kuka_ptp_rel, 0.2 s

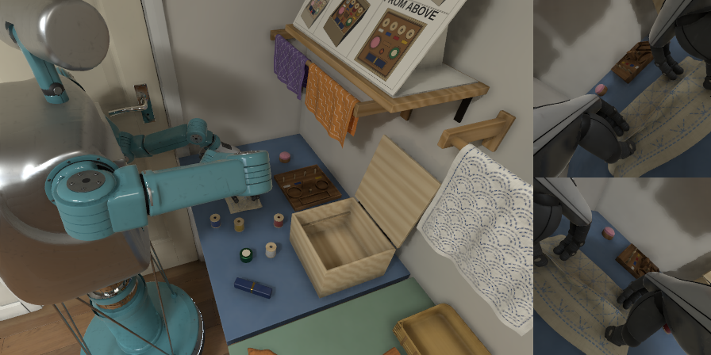R joints 91 6 -121 96 -140 74 -58, 481 -10 15, -1 3 -100, 98 -19 -1, 43, tips 15 18 124, 21 76 125, 4 76 125. L joints 24 17 -28 105 12 -73 20, 510 135 15, 1 -2 -100, -97 22 -1, 19, tips 16 -30 124, 21 -64 125, 4 -65 125. Torso joints 277. Base. Camera 119 -704 807, 41 63 -67, 85 -53 2

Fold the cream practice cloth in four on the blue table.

R: PTP_REL {A1 0.29, A2 0.21, A3 0.07, A4 0.48, A5 0.24, A6 0.36, A7 -0.01}
R: GRIP(44.8)
R: SET_middle({middle_x 0.0, middle_y 1.2, middle_z 0.6})
L: PTP_REL {A1 0.12, A2 0.16, A3 0.12, A4 0.32, A5 0.18, A6 -0.53, A7 -0.06}
L: GRIP(20.9)
